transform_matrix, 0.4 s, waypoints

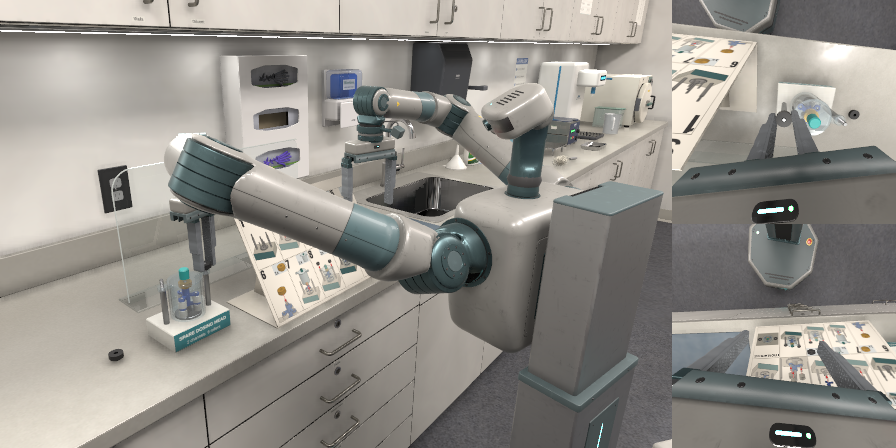R 435 79 235, 0 0 -100, 0 100 0, 128. L 517 500 153, 0 0 -100, -43 90 0, 28. Base. Camera -479 891 615, 75 -57 -34, -61 -79 0
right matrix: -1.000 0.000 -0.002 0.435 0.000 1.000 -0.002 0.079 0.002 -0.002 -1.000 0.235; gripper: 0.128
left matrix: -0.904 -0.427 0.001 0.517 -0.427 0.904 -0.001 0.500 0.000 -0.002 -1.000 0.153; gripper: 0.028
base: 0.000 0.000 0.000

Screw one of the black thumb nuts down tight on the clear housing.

right matrix: -1.000 0.000 -0.002 0.435 0.000 1.000 -0.003 0.079 0.002 -0.003 -1.000 0.235
left matrix: -0.795 0.606 -0.003 0.518 0.606 0.795 -0.003 0.500 0.001 -0.004 -1.000 0.153; gripper: 0.018
